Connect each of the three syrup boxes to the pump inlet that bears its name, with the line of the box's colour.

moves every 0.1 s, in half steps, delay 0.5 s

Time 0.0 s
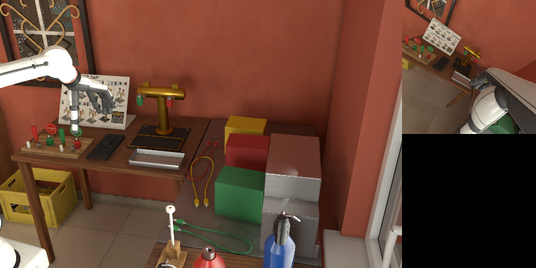C528 R396658578501600499535500594136t521485675i530648677m506649678r482650673l460647646e325598464

hold
Ri499500500m500498500
Ri497500500m500473498r500485502l500497502
Ri494500500m501437479r501441491l502469509
Ri493500499m502422446r502416458l509424494
Rm503444439r503429424l511413454
Rm502476456r501467433l506445432
Rm501495483r501494464l502484451
R500500500m500498491l499502479
Ri499501500m500500493r501500498l501501494
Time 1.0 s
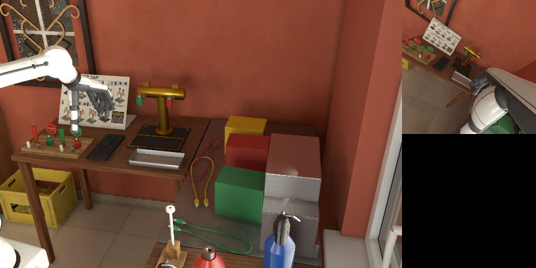C528 R396658578501600499535500594119t521485675i525648677m506601667r483609671l461627653e325598464

R501496498t500506501i499496500l501501495
R501490498t500511501i500490500
R501488498t500513501i500488500
Rt500513500i500489500
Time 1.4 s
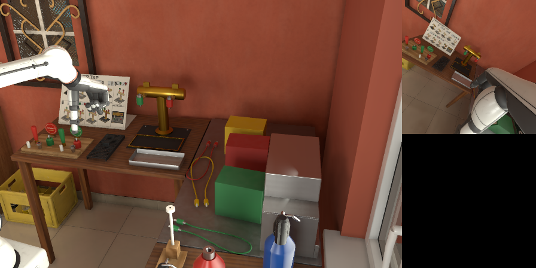C528 R396658578501600499535500594097t521484675i522643678m509562612r485557595l469554590e325598464

Rt500512500i500488500
Rt500513500i500488500
Rt500513500i500489500
Rt500512500i500488495
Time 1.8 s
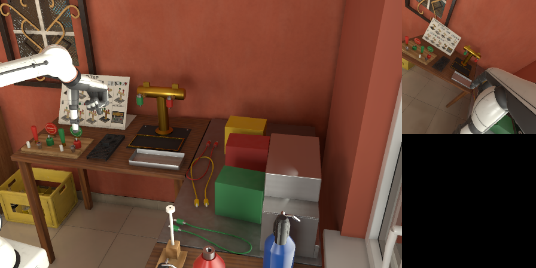C528 R396657578501600499535500594084t522493676i521635678m509562605r486557594l470555585e325598464

Rt500510499i500488489 B503502497
Rt500509494i501488482 B508506490
R499500502t500510486i502489483 B515510482
Rt500509484i502490490 B522514474
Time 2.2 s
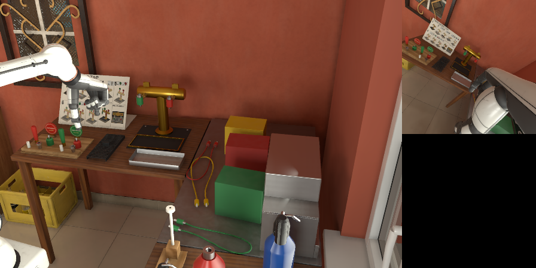C528 R396656578501600499535500594061t522509677i521620678m509562605r486557594l470555585e325598464

Rt500503491i502492496 B529518467
Rt501506491i500497500 B534522460
Rt502510494i500497500 B540525454
Rt500503500i500497499r500500499 B545528448
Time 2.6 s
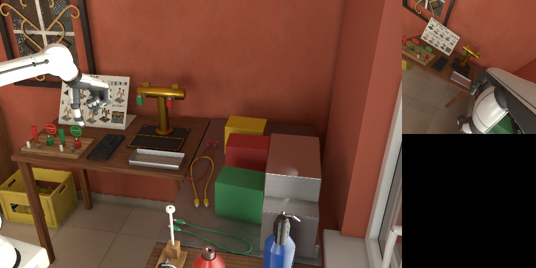C528 R398656579501600500537500593039t522523673i522603663m509562605r486557594l470555585e325598466

Rt500510499i502487495m500500497r500501497l501501497 B550530443
Rt500499499i500499500m500500501r500501500l501500500 B553532439
Rm500500501r500500501l500500501 B556533436
Rt501499498 B559535431
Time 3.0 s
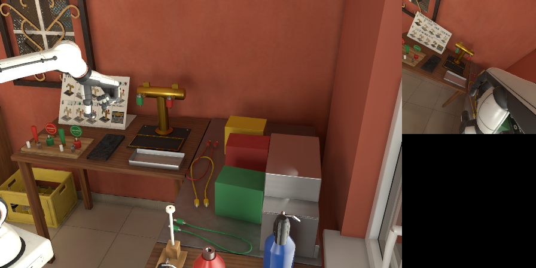C528 R407656586501600499546500589026t523531658i524595657m509562605r486557594l470555585e322598479

Rt501503499 B559535432
B562537428
B562537429
B562537429
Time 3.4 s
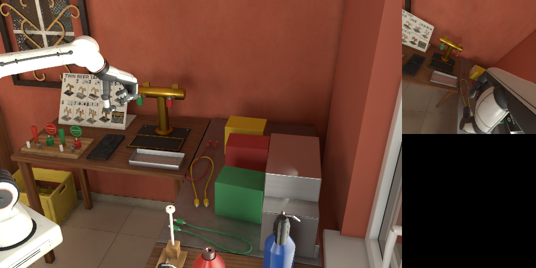C528 R424656596500600499561500579016t523538656i525589655m509561604r486557593l470556583e322598504

B559535432
B557533434
B553532438
B550531441
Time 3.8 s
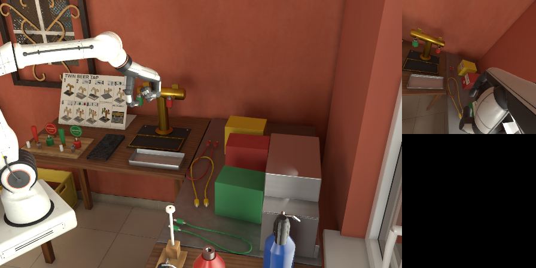C528 R445656603500600499576500565016t524539655i524593657m509561605r486557594l469556585e327598535

B546528447
B541525453
B534522460
B528518466
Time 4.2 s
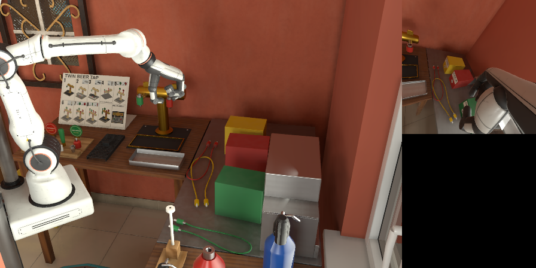C528 R465657606500600499587501550016t524540655i524593657m509561605r486557594l469556585e338598564

B524515472
B517511480
B510507488
hold
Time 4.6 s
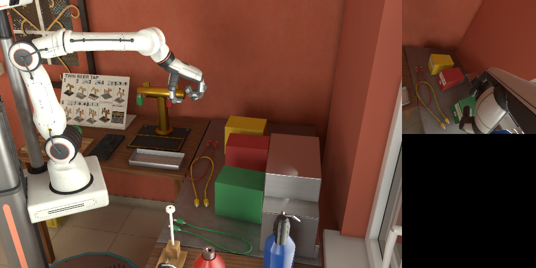C528 R486657605500600499594501534016t524540655i524593657m509561605r486557594l469556585e351598584

hold
hold
hold
hold
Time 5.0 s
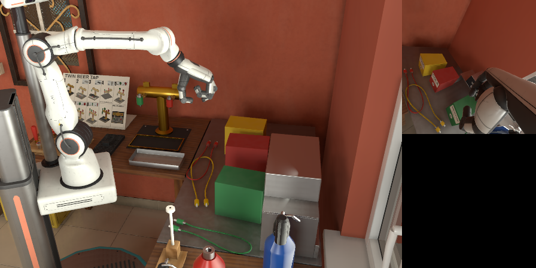C528 R494657604499600499596501526016t524540655i524593657m509561605r486557594l469556585e359598594

R500500500
R499508498e500510500
R499524498e500524500
R500538500e500536500
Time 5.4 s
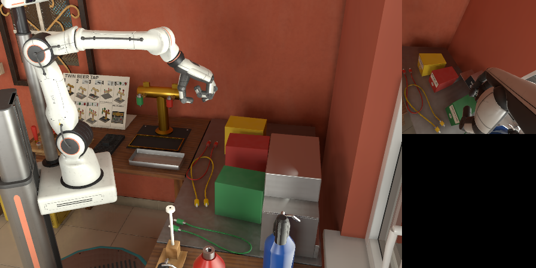C528 R494656603500600499597500526016t524540655i524593657m509561605r486557594l469556585e360598595

R500550500e500542500
R500552500e500542500
R499542498e500540500
R499536498e500540500
R499536498e500542500
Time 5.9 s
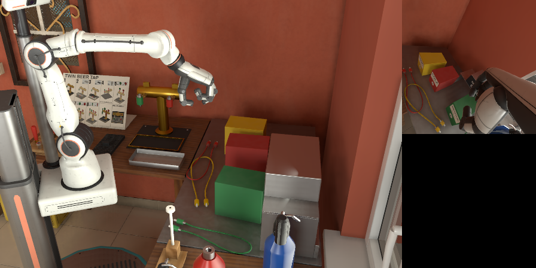C528 R494660603500600499597501526016t524540655i524593657m509561605r486557594l469556585e360600595

R500540500e500542500
R500542500e500542500
R497534499e500542500
R497518499e500532500
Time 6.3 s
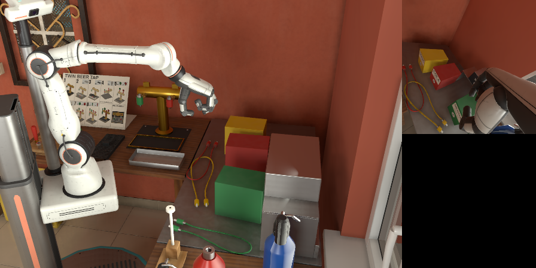C528 R494671603500600499597501526016t524540655i524593657m509561605r486557594l469556585e360609595

hold
hold
hold
hold
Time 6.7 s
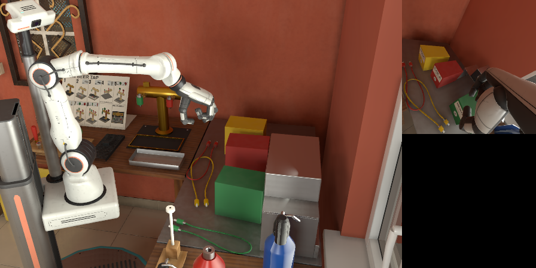C528 R494680603500600499597501526016t524540655i524593657m509561605r486557594l469556585e360618595

hold
E508502
E532508
E565517
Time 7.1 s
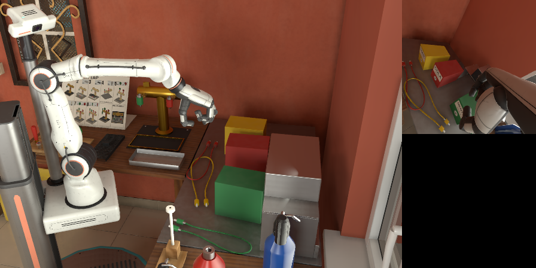C528 R494681603500600499597500526016t524540655i524593657m509561605r486557594l469556585e360622595

E597526
E617531
E620532
E607528
E576520
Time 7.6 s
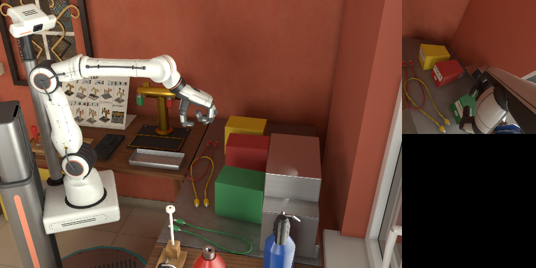C528 R494681603500600499597501526016t524540655i524593657m509561605r486557594l469556585e360622595

hold
hold
hold
hold
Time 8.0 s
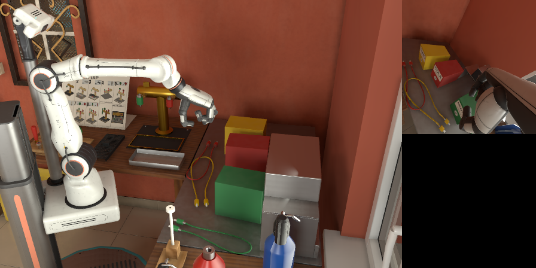C528 R494681603500600499597501526016t524540655i524593657m509561605r486557594l469556585e360622595

hold
hold
hold
R504508515502504500500
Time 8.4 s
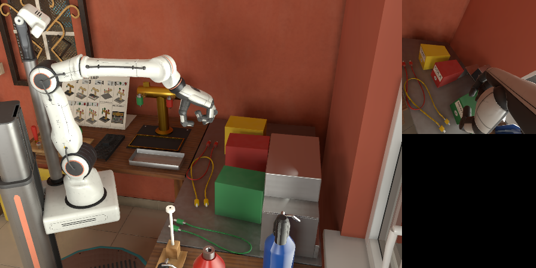C528 R494681603500600499597501526016t524540655i524593657m509561605r486557594l469556585e360622595

R509520534504510499500
R512530551504514499500
R512536561506516499500
R514540565509516497500
R514540565509516497500
R512540563509516497500
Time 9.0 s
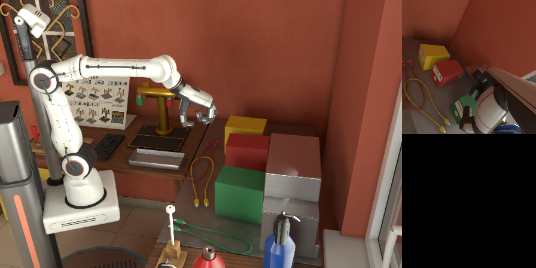C528 R494682604500600500597500525016t524540655i524593657m509561605r486557594l469556585e360622595

R512542563509516495500
R512540563509516495500
R510538560511514496500
R510540560511514496500
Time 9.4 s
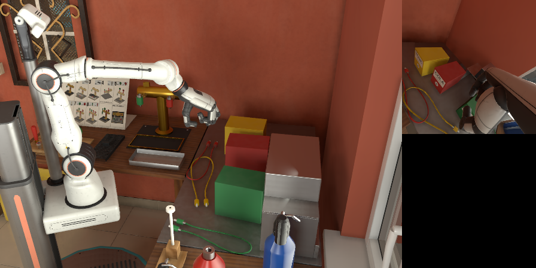C528 R497689617500600504599499514016t524540655i524593657m509561605r486557594l469556585e362622593

R511540558511514496500
R511538557511514496500
R511538555511514496500
R511538557513512496500
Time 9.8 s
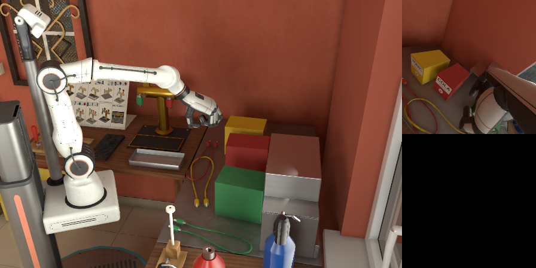C528 R500698632503599510600497501016t524540655i524593657m509561605r486557594l469556585e366622592

R509538554513512496500
R510536552511512496500
R510536552511512496500
R510536552513510496500
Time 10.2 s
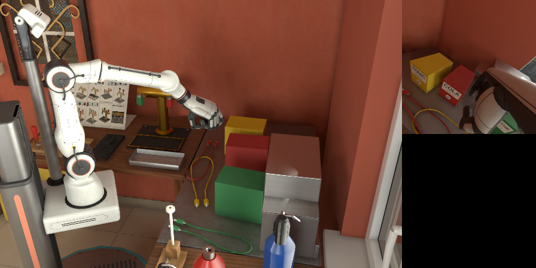C528 R502706644506599516600495492016t524540655i524593657m509561605r486557594l469556585e372621593

R510536550515510496500
R510536552515510496500
R508536550512510498500
R508534550512510498500
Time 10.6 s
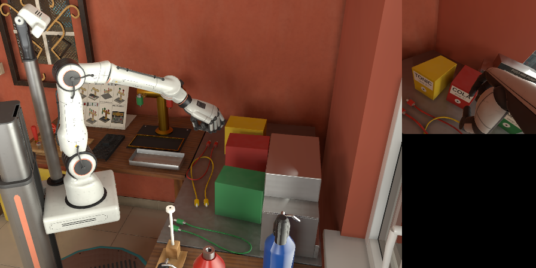C528 R505714657511597523598493482016t524540655i524593657m509561605r486557594l469556585e379621597

R509532546513510496500
R506526535511508496500
R504518525509504497500
R502506512504502499500
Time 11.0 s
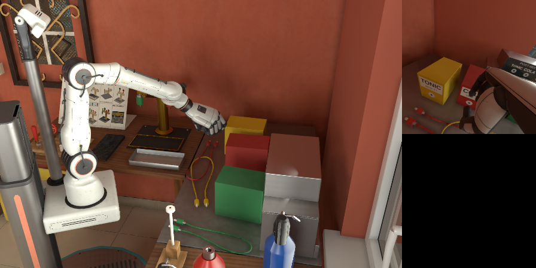C528 R508724671515594532596493473016t524540655i524593657m509561605r486557594l469556585e387623603

hold
hold
hold
hold
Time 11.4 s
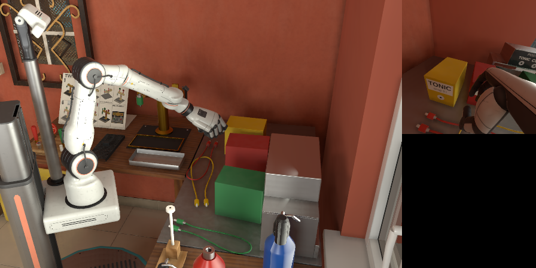C528 R510731681519591538594494466016t524540655i524593657m509561605r486557594l469556585e393625609

hold
R499498496
R497496495
hold
hold
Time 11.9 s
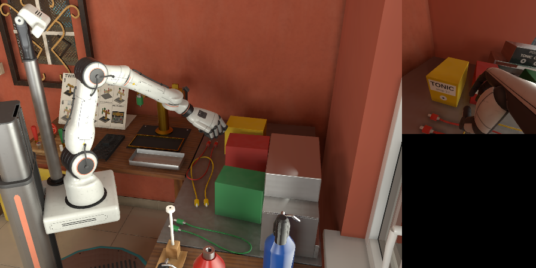C528 R510732683520590539594495465016t524540655i524593657m509561605r486557594l469556585e395625610

hold
R492514513
R482532534502502502500
R475550555
R475560565502502502500
R484564572502500500500
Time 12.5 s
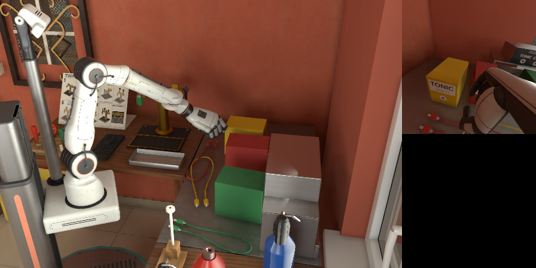C528 R510732683520590539594495465016t524540655i524593657m509561605r486557594l469556585e394625610

R495560570
R503552559500498498500
R508534540501498496500
R505514517
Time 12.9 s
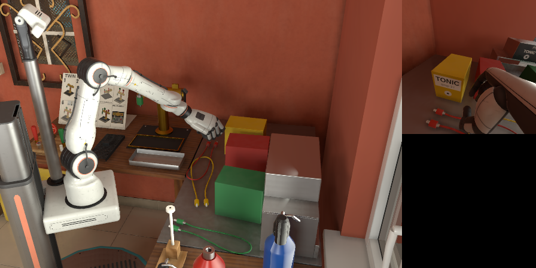C528 R507739690519590540593496465016t524540655i524593657m509561605r486557594l469556585e397627615

R501502504500500498500
hold
hold
R494516501
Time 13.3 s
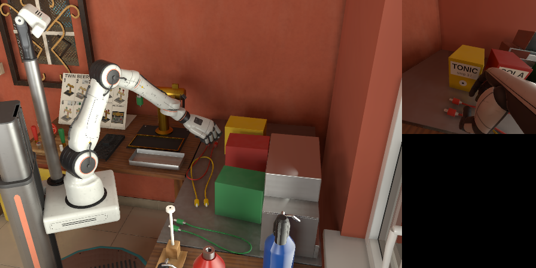C528 R504751704518590540593496465016t524540655i524593657m509561605r486557594l469556585e405633627

R489536504500502500500
R489552508500504500500
R490552509
R498538514502502500500
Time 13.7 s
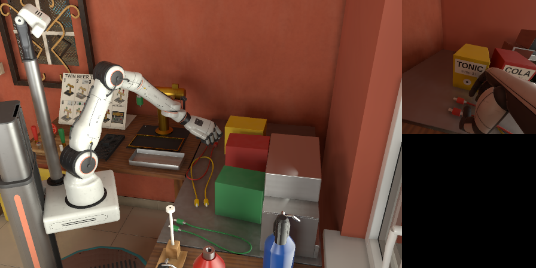C528 R506755708520590539594495465016t524540655i524593657m509561605r486557594l469556585e406635630

R505518521t500502500i500497500
R506506525t500505500i500495500
R503502521
R502498511t500499500i500499500
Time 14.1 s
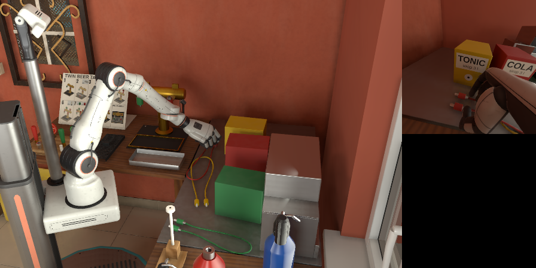C528 R504762709520590539593495464016t524540655i524593657m509561605r486557594l469556585e408638633

R500498502t501505497i501494497m500501498r500500498l501500498
R500498500500500500500t502512495i503487494m500500496r500500496l501501496
Rt502517493i503483492m500500495r500500496
Rt502520492i503481491m500500495r500500496l501501496
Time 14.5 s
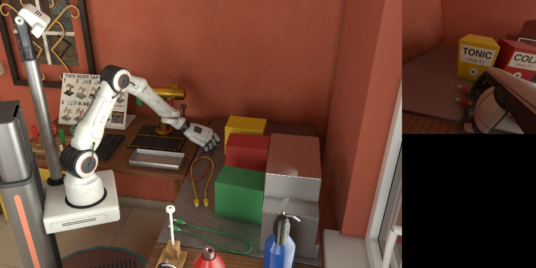C528 R505768713520590539593495463013t524542655i524591657m509561605r486557594l469556585e411642638

R498498498t501516493i502485493m500500495r500500496l501501497
R498500498t501513495i502488495m500500496r500500496l501501497
R498504498t500509497i501491497m500500496r500501496l500501497
R498510498t500506498i501493498m500500496r500501496l500501497
